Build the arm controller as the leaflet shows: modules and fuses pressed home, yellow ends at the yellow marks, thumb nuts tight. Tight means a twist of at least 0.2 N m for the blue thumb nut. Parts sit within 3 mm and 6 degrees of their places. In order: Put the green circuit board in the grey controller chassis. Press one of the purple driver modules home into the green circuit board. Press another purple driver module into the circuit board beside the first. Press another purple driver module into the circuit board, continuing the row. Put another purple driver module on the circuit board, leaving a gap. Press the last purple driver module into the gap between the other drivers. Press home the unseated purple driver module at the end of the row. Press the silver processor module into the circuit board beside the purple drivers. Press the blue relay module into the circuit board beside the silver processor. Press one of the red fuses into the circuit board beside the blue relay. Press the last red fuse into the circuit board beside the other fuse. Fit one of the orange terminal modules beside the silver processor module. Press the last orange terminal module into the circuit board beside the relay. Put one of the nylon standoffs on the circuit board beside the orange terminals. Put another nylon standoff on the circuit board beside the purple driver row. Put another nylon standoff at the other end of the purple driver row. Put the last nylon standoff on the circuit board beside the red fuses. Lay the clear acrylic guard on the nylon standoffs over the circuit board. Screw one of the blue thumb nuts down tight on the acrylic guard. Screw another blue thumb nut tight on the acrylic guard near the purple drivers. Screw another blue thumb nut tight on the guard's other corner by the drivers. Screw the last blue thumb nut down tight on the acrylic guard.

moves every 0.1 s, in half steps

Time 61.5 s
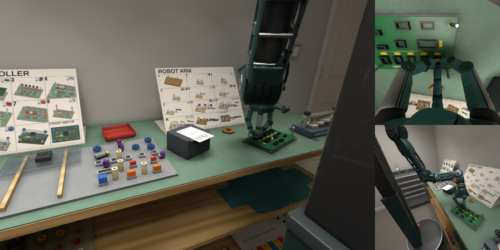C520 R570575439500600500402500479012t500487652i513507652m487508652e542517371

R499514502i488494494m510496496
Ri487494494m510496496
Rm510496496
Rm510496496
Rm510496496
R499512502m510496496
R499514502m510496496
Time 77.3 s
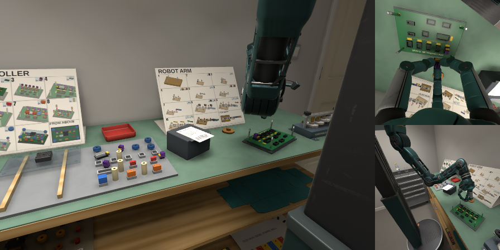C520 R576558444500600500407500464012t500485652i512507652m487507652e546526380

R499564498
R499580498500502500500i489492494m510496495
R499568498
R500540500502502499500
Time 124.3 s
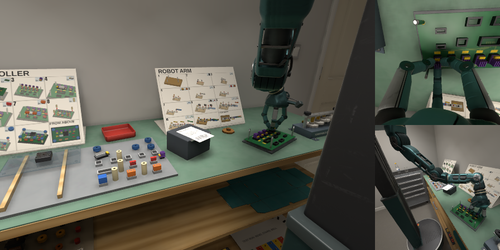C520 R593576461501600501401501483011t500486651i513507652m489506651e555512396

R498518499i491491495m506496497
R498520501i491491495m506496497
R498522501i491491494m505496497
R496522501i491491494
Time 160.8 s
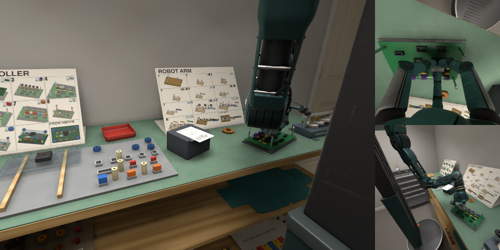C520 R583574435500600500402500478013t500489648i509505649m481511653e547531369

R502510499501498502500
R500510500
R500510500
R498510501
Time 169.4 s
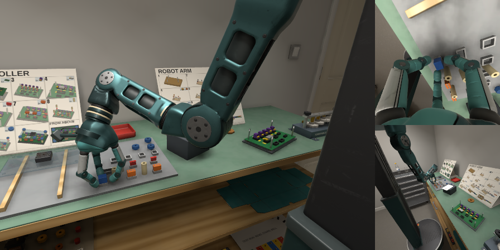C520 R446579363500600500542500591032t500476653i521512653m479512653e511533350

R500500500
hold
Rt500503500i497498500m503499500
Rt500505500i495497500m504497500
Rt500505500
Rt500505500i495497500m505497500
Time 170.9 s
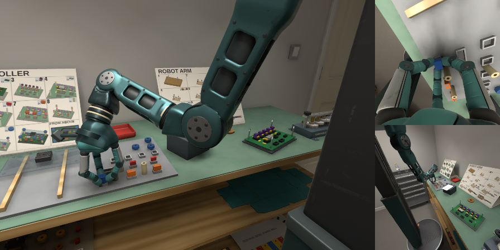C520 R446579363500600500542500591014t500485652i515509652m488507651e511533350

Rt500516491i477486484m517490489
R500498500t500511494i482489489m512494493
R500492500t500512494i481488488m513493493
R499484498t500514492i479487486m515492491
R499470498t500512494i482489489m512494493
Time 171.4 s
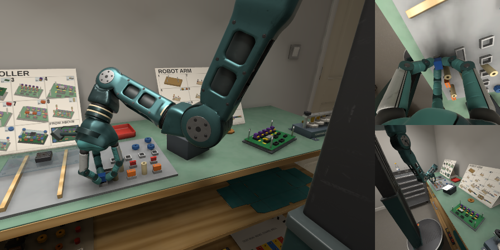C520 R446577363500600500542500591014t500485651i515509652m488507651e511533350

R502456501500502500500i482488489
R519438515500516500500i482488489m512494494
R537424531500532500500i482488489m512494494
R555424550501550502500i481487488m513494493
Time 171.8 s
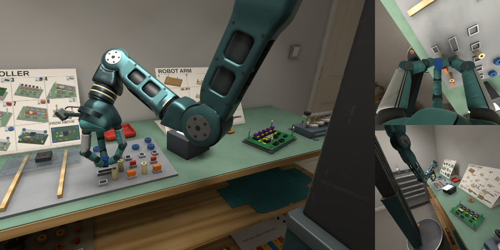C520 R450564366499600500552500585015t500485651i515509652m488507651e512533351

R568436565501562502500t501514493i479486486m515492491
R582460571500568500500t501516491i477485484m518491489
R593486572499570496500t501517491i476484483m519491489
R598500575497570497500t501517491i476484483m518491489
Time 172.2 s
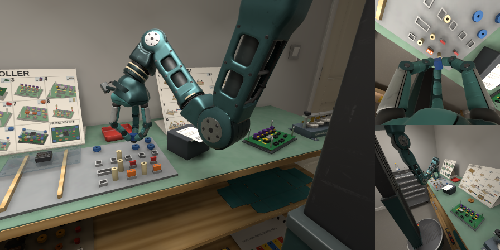C520 R466555380499600500586501551014t500485651i515509652m488507651e521535352

R601502578499570496500t501517491i476484483m518491489
R604502581501570498500t501517491i476484483m518491489
R609502584501570498500t501517491i476484483m518491489
R616502584501570498500t501517491i476483483m518492489
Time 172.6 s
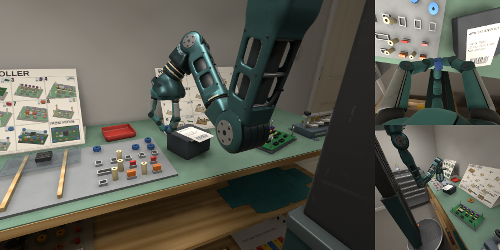C520 R489555397499600499600501501014t500485651i515509652m489507651e530537351

R619500583501568498500t501517491i476483482m518492489
R625502581501568498500t501516491i476483483m518492490
R630502582501570498500t501516491i476483483m518492490
R635502580501570498500t501517491i476483483m518492490
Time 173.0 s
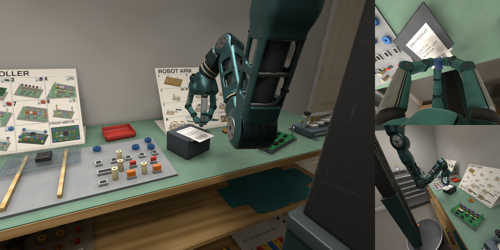C520 R512555413499600499590501457014t500485651i515509652m489507651e536536354

R640502576501570498500t501517491i476483482m518492489
R645500571501570498500t501517491i477483483m518492489
R650500567501570498500t501516491i477483483m518492490
R651502563501568498500t501517491i477483483m518492490
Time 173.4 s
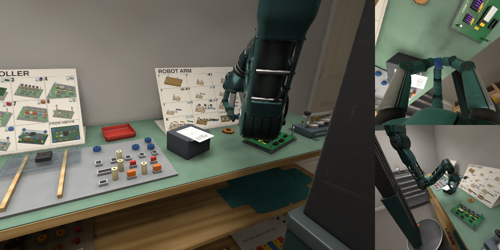C520 R546555430498600500552501414014t500485651i515509652m489507651e543534362

R654502558499568496500t501517491i476483482m517493490
R656502553499570496500t501517491i476483482m517493490
R653500548501568498500t501517491i477483483m517493490
R626500535501554498500t501517491i477483483m517493490
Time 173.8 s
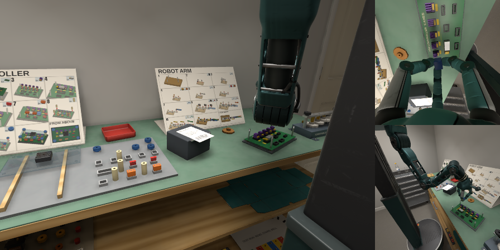C520 R579555442498600500503500400014t500485651i515509652m488507651e554528372

R592500522501540496500t501517491i477483483m517493490
R549500510501522496500t501517491i477483482m517493490
R516500504t501517491i477482482m517493490
Rt501514493i480484486m514495493
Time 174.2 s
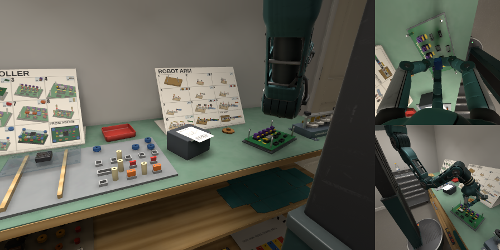C520 R591555445499600500485500401014t500485651i515509652m488507651e559526376

Rt501511495i483486489m509498496
R500504500t501511494i483486488m509498496
R500518500500494500500t501512494i481485486m509498495
R500536500500486500500t501512494i481485486m510498495
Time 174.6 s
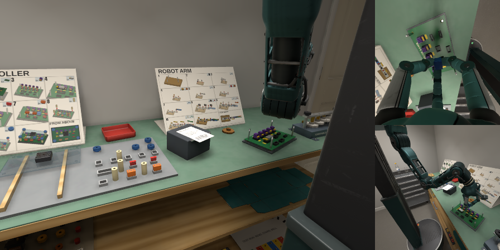C520 R591556445500600500486500401014t500485651i515509652m488507651e559526375

R499562498502478499500t501512494i481485486m510498496
R498580499502476499500t501512494i481485486m509498496
R498568499500484500500t501513493i480484485m511497495
R499542498500492500500t501515493i478483484m513496494
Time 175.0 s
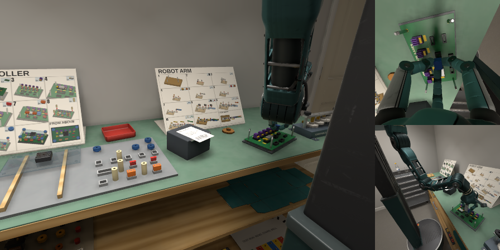C520 R591571445500600500501500400014t500485651i515508652m488507651e558528372

R502518499t501516492i477482483m514495493
Rt501516492i478482483m514495493
Rt501516491i479483484m514495493
Rt501516491i479483484m514496493
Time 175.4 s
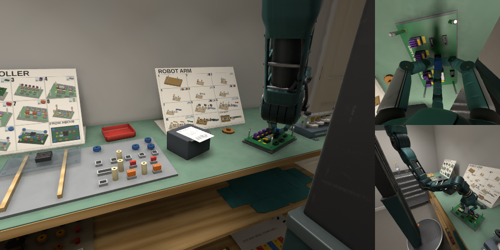C520 R591573445500600500503500400014t500485652i514508652m488507651e558528371

Rt501516491i479483484m513496493
R498500499505500496500t501512494i483485488m508499497
R498500499511500495500t501512494i483485488m508499497
R497500497511500495500t501512494i482484487m508499497
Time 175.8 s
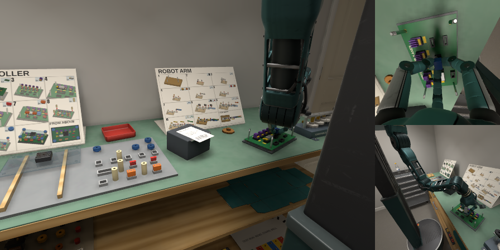C520 R591573445502600504503504400014t500485651i515508652m488507651e556529369

R499498496510500493500t501512494i481484486m509499497
Rt501512494i481484486m509499497
Rt501512494i481483486m509499497
Rt501512494i481483486m509499496
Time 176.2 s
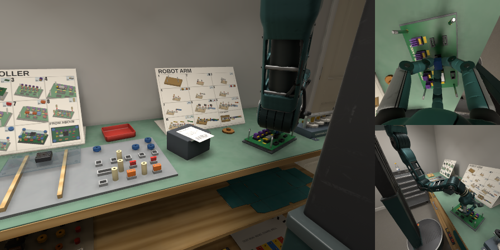C520 R591573444505599509503509400014t500484651i514508652m488507651e555531366

Rt501512494i481483486m509499496
Rt501512494i481483486m509499496
R500500500497500503500t501512494i481483486m508499497
R501500502492500507500t501512494i481483486m508499497
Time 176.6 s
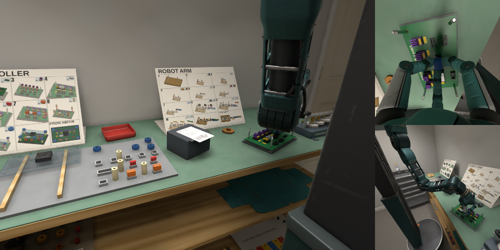C520 R591573444504600508503508400014t500484652i514508652m488507651e555531367

R501500504488500508500t501512494i481483486m508499497
R502500506489500505500t501512494i481483486m508499497
R501500504493500504500t501513494i481483486m508499497
Rt501513494i481483486m508499497
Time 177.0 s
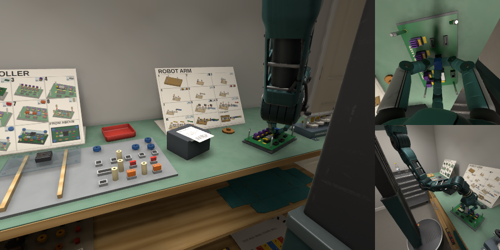C520 R591573445500600500503500400014t500484652i514508652m488507651e558528372

R499498498t501513494i481483486m508499497
Rt501513494i481483486m508499497
Rt501513494i481483486m508499497
R500502500500496500500t501513494i481483486m508499497
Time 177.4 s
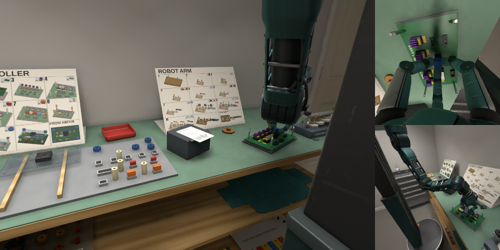C520 R591573445499600500503500400014t500484652i514508652m488507651e558528372

R500504500500494500500t501513493i481483485m508499496
R499506498500496500500t501513493i481482485m508500496
R499508498t501513493i482482486m508500497
R499510498t501513493i482483486m508500497
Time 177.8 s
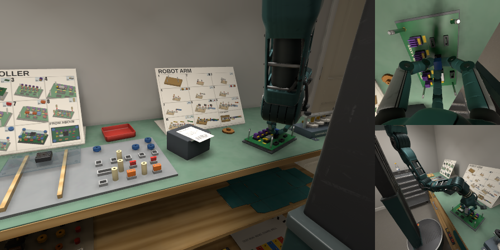C520 R591574444500600500506500400014t500484652i514508652m488507651e558528371

R500512500t501513493i482482486m508499497
R499512498t501514493i481482486m509499497
R498514499t501516492i481481485m512498495
Rt501518491i479480483m514496494
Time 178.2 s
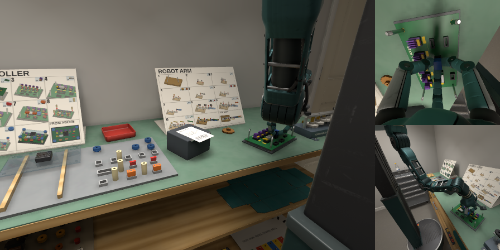C520 R591576445500600501506501400014t500484652i514508651m488507651e558528371

Rt501519490i479480483m515496493
Rt501519489i479480483m514496493
Rt501519489i479480483m514496493
Rt501518490i479480484m514496494
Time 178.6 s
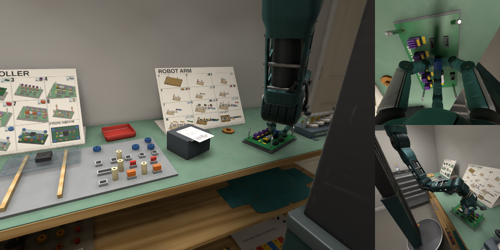C520 R591576445500600501506501400013t500485651i514508651m488507651e558528371

R499512496t501518491i479480484m513496494
R499516496t501518491i479480484m513496494
R499518496t502518491i479480484m513496494
R499520496t502518490i479480483m513496494
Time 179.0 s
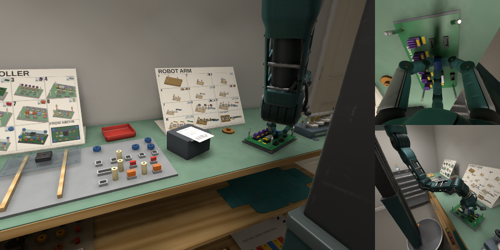C520 R591576445500600501506501400013t500484651i514508651m488507651e558528371

R498524494498500501500t502518490i479480483m513497494
R496526495t502518490i480480483m513497494
R499526496t500517491i478487486m519489487
hold
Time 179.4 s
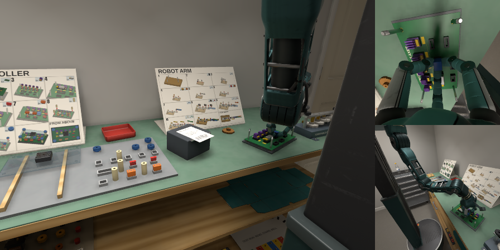C520 R591577444500600501506501400013t500485651i514508651m489506650e557528371

R499518498
R498518499
R498514501
R500508500
R500502500
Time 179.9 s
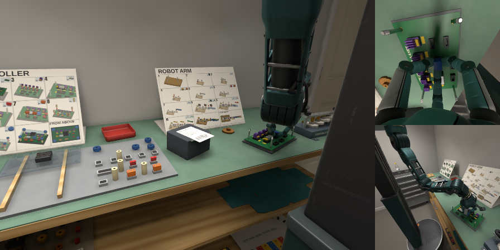C520 R591577444500600501506501400013t500485651i514508651m489506650e557529371

R501496502
R501492502
R501490502t500515493i480488488m516491490
Rt500512494i484490491m512493493
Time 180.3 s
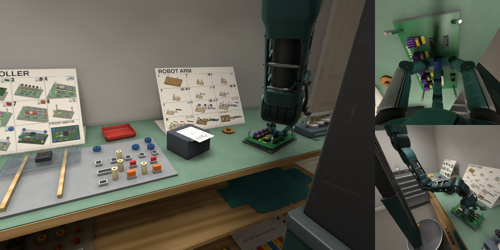C520 R591576445500600500506500400013t500484651i514508651m489506650e558528371

Rt500513494i482490490m513493492
Rt500512494i484490491m512493493
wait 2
R500502500t500509496i487492494m509495495
R500506500t500503498i496497498m503498498
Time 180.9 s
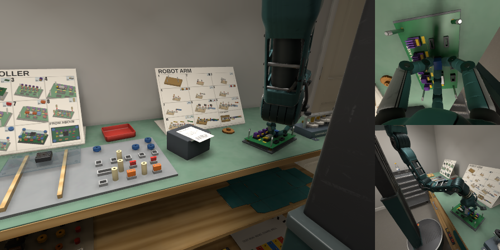C520 R591576445500600500506500400014t500484652i515508652m489507650e558528371

Rt500499500i501500500m499500500
Rt500499500m499501500
Rt500498500i501501500m499501500
R500496500t500498500i501501500m498501500
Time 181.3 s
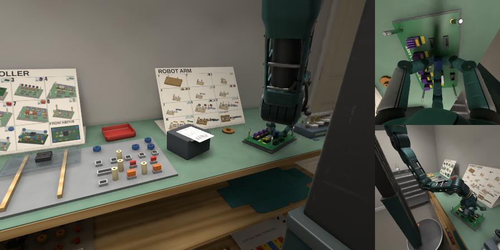C520 R591576445500600500506500400019t500482652i517510652m487508651e558528371

R500480500t500497500i502501500m498501500
R493462498500494500500i502501499
R467440489500472500500m498501500
R434430476500448500500t500499500i501501500m497502501
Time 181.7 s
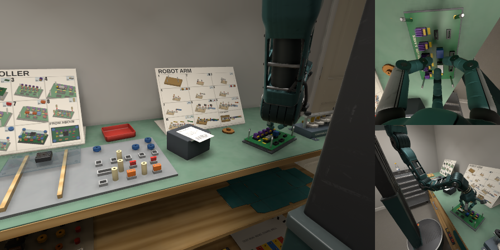C520 R586566443500600501520501402023t500479652i518511651m485509651e557528371

R409448461499426502500t500499500m496502501
R396474448497412503500t500499500
R397492437497408503500i501500501
R405500437500408500500t500499501m498501501
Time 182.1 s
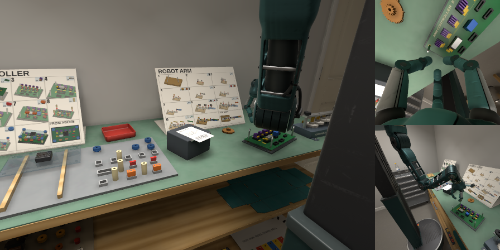C520 R565561431500600500574500433027t500478652i519511652m482511652e552531367

R432500469515410487500
R459498504534412475500
R477494528544416466500
R485490540548418458500
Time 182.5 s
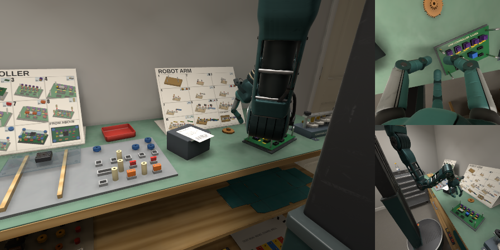C520 R557560434513595530599489490029t500477653i520511653m480511653e546534361

R485484540546420451500
R483480532541420443500
R482480522534424441500
R479480513527428439500
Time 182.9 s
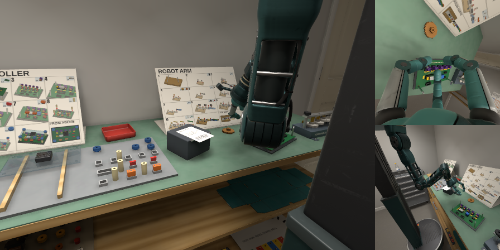C520 R553555441520573565577447535029t500477653i520511653m480511653e542536355

R474482504519432440500
R472486498513434440500
R470488490507436439500
R466490485501438441500
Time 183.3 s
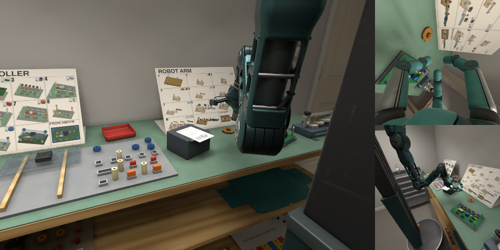C520 R547552440514559580522420555029t500477653i520511653m480511653e538537348

R461494481497438442500
R458498477493436444500
R456500472489436445500
R453502468487434445500
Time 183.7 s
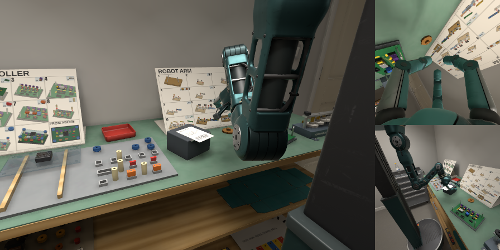C520 R537551435500560580460427555029t500477653i520511653m480511653e536538343

R449508463484432446500
R448512459480428448500
R446514454476424449500
R444518448472422450500
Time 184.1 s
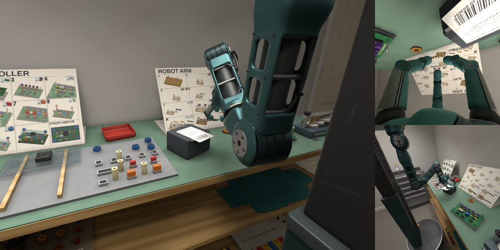C520 R525554425486575564413459528029t500477653i520511653m480511653e536538340

R445520442468418451500
R447522437465414452500
R450520434463412455500
R450518434462412457500
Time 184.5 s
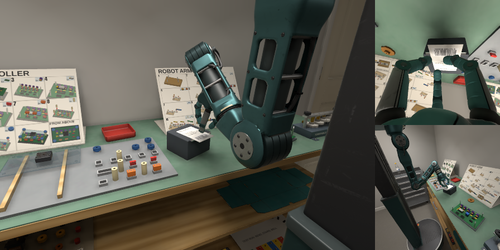C520 R514559410485594531404494472029t500477653i520511653m480511653e536538339

R442514440466408464500
R430512450473408473500
R412508466487408485500
R392502481497406497500
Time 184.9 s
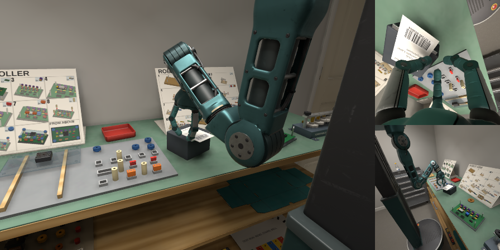C520 R500561401491599509437501423029t500477653i520511653m480511653e533538341

R381498480499406502500
R378498470499406504500
R380500457500408506500
R388500448500410506500
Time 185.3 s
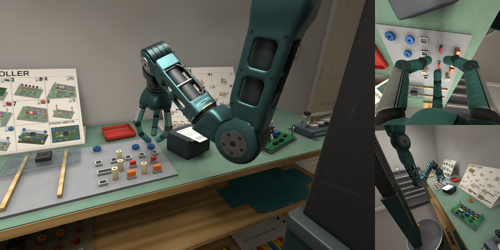C520 R471561392487599499511500401029t500477653i520511653m480511653e528537343

R412498452500426506500
R438498460497448505500
R468500478497472503500
hold
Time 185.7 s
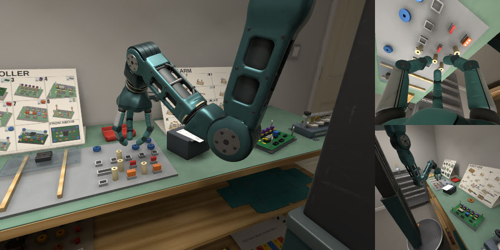C520 R460561385487599494543500410029t500477653i520511653m480511653e524537344

R500500500
hold
R502502499t500504500i497498500m503498500
R502520499501500502500t500505498i495497498m505497498
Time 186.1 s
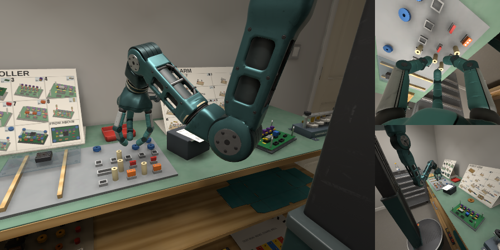C520 R460562385486599494543500410026t500479653i519511653m482511653e525537344

R504538501501498502500t500514494i483490491m517490491
R507546502t500502499i498499499m502499499
R506544500500498500500t500508497i490494495m510494495
R502526501t500494503i507504504m493504504
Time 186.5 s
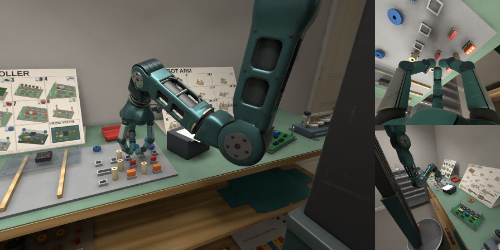C520 R461571385486599493544500410005t500488649i509505648m491505648e529538342

R500508500i506503504m494503504
Rt500494503i507504504
R500500500
R500502500m499500500
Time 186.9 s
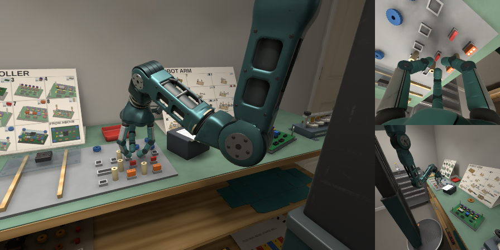C520 R461571385486599493544500410020t500482652i515509652m484509653e530538341

R497512497t500503499i495497498m505497498
R493522496t500501500i499500500m501499500
R493530496t500504498i496498498m504497498
R498530499t500500501i502501501m498501501
